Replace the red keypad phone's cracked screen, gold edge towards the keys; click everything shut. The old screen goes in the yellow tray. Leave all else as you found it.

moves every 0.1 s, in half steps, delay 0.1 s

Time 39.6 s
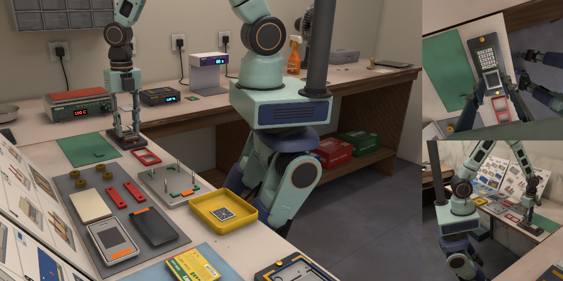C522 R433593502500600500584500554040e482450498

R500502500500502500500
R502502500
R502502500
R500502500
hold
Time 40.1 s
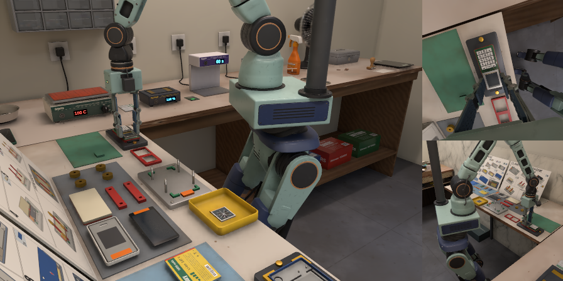C522 R433594502500600500585500553040e482451498

R500500500500500500510
R500500500500500500507
hold
hold
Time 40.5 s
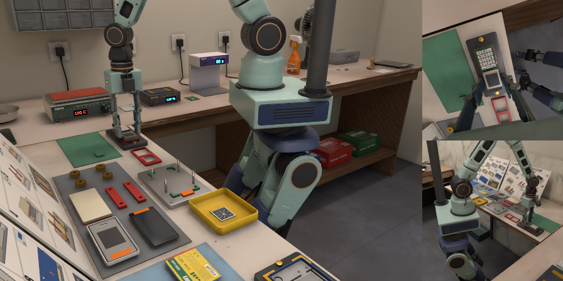C522 R433594502500600500585500553047e482451498

hold
R500494500
R500488500
R500490500
hold
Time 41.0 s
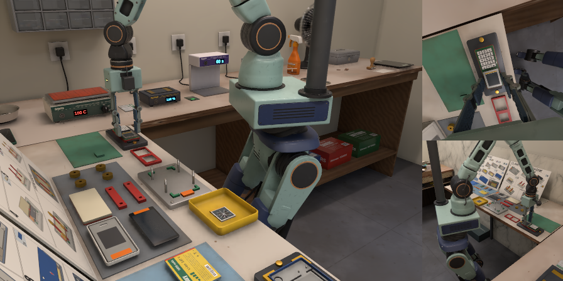C522 R433592502500600500585500553047e483450498

hold
R500500500500500500483
R500500500
hold
hold
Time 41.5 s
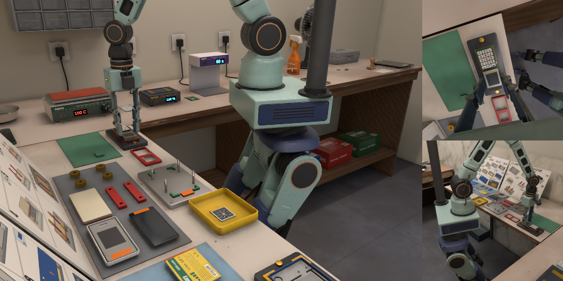C522 R433592502500600500585500553035e483450498

R500502500
R500506500
R500510500
R500512500
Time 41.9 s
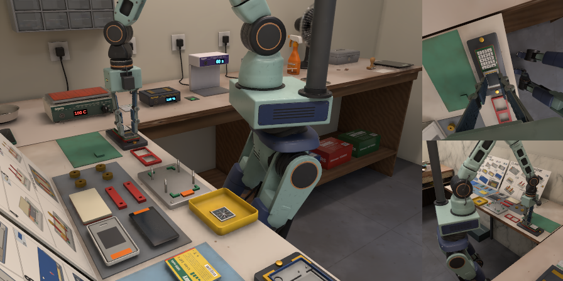C522 R433593502500600500585500553030e483450498

R500516500
R500520500
R500522500
hold
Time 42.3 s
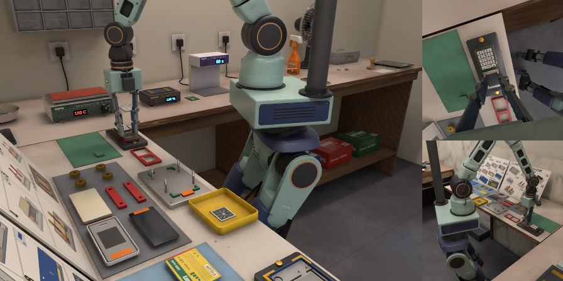C522 R433593502500600500585500553031e482451498

hold
R500510500
R500500500
R500496500
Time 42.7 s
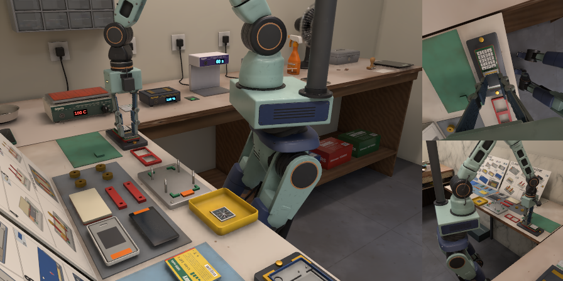C522 R433593502500600500585500553030e482451498

R500494500500500500518
hold
R500498500
hold
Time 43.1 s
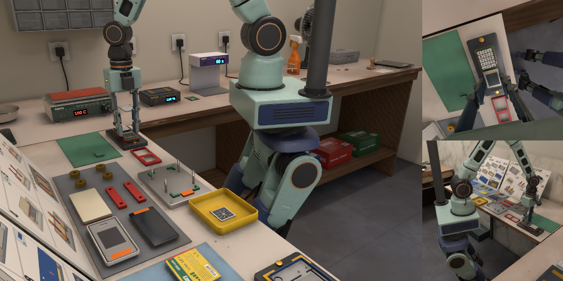C522 R433592502500600500585500553049e483450498

R500500500
R500506500
R500512500
R500510500
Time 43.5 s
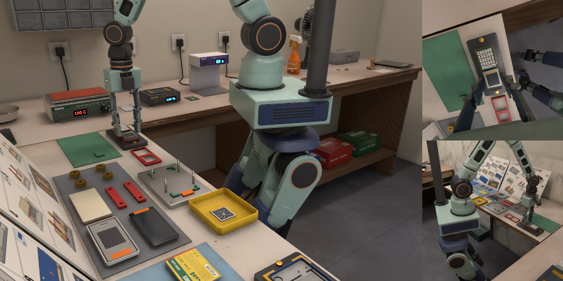C522 R433593502500600500585500553048e483450498

hold
hold
R500500500500500500479
hold
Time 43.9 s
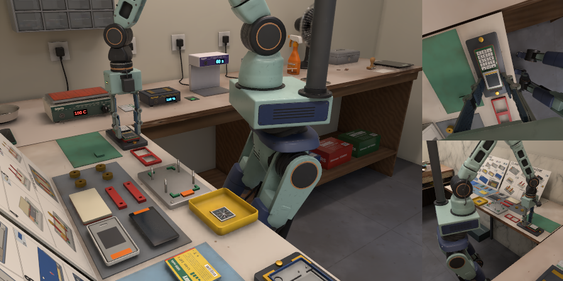C522 R433594502500600500585500553048e482451498

hold
hold
hold
hold
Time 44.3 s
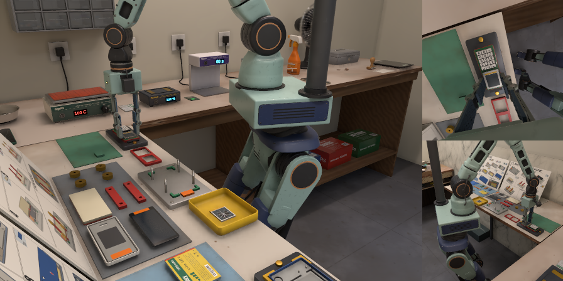C522 R433594502500600500585500553040e482451498

R500498500
R500496500
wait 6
R500496500500500502510
hold
hold
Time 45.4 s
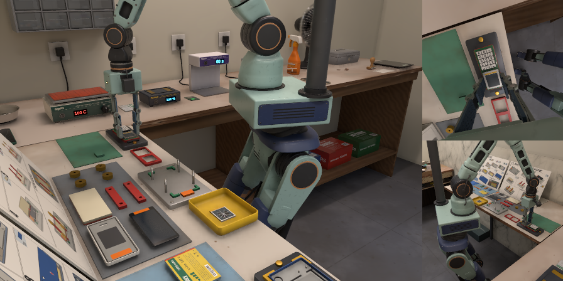C522 R433594502500600500585500553042e482451498

hold
hold
R500500500
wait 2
R500488500
